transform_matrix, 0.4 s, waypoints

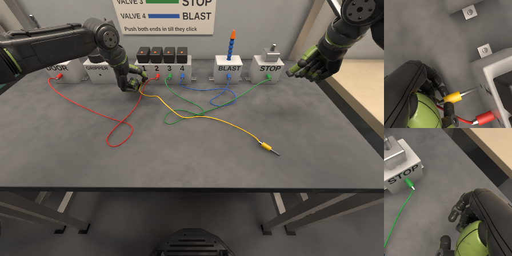R 525 -299 130, 14 44 -88, 45 -83 -34, 12, tips 17 27 107, 18 67 108, 7 43 74, -10 40 66, -22 39 59. L 629 180 39, 34 -66 -67, 1 -71 71, 2, tips 18 -35 105, 18 -59 107, 7 -45 62, -10 -43 55, -22 -42 51. Base. Head 0 49. Camera 101 -1 392, 65 0 -76, 0 -100 0
right matrix: 0.883 0.447 0.140 0.525 0.348 -0.826 0.444 -0.299 0.314 -0.344 -0.885 0.130; gripper: 0.012; thumb: 0.017 0.027 0.107; index: 0.018 0.067 0.108; middle: 0.007 0.043 0.074; ring: -0.010 0.040 0.066; little: -0.022 0.039 0.059
left matrix: 0.940 0.006 0.341 0.629 0.245 -0.708 -0.662 0.180 0.238 0.706 -0.667 0.039; gripper: 0.002; thumb: 0.018 -0.035 0.105; index: 0.018 -0.059 0.107; middle: 0.007 -0.045 0.062; ring: -0.010 -0.043 0.055; little: -0.022 -0.042 0.051
base: 0.000 0.000 0.000
head: 0.000 0.856

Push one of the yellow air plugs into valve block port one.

right matrix: 0.884 0.446 0.140 0.525 0.346 -0.825 0.446 -0.299 0.314 -0.346 -0.884 0.130; gripper: 0.013; index: 0.017 0.067 0.107; ring: -0.010 0.040 0.065; little: -0.021 0.040 0.058
left matrix: 0.940 0.005 0.342 0.638 0.244 -0.710 -0.661 0.180 0.239 0.704 -0.668 0.039; gripper: 0.000; thumb: 0.019 -0.042 0.101; index: 0.019 -0.053 0.104; little: -0.021 -0.042 0.050
base: 0.000 -0.001 0.000
head: -0.002 0.854
